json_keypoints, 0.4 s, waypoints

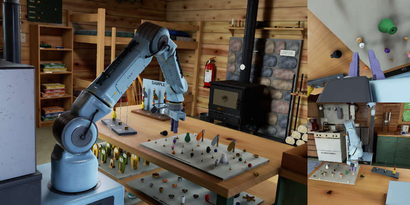R 580 70 52, -1 -1 -100, -40 -92 1, 21. Base. Camera -427 -871 432, 67 72 -19, 74 -67 6
{"arm": {"points": [580.5, 71.1, 172.0, 587.7, 89.1, 51.8, 571.4, 51.5, 52.2]}, "base": [0.0, 0.0, 0.000]}

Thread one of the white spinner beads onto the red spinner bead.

{"arm": {"points": [583.1, 72.1, 169.1, 587.7, 90.9, 48.9, 576.8, 51.4, 49.3]}, "base": [0.0, 0.2, 0.000]}
